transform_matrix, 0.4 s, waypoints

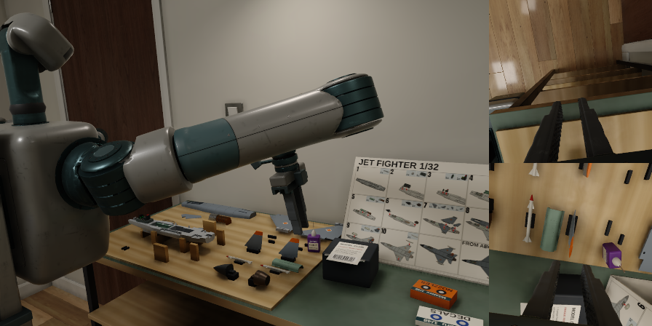R 557 -344 918, 9 -16 -98, 99 5 9, 31. L 496 433 888, 0 0 -100, 100 0 0, 24. Base. Camera -350 -816 1315, 80 57 -20, 57 -82 -6
right matrix: -0.038 0.995 0.093 0.557 0.986 0.053 -0.158 -0.344 -0.163 0.086 -0.983 0.918; gripper: 0.031
left matrix: 0.004 1.000 0.003 0.496 1.000 -0.004 -0.005 0.433 -0.005 0.003 -1.000 0.888; gripper: 0.024
base: 0.000 0.000 0.000

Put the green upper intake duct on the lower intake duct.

right matrix: 0.050 0.999 0.018 0.521 0.985 -0.053 0.165 -0.344 0.166 0.009 -0.986 0.891
left matrix: -0.004 1.000 -0.003 0.496 1.000 0.004 0.000 0.434 0.000 -0.003 -1.000 0.888
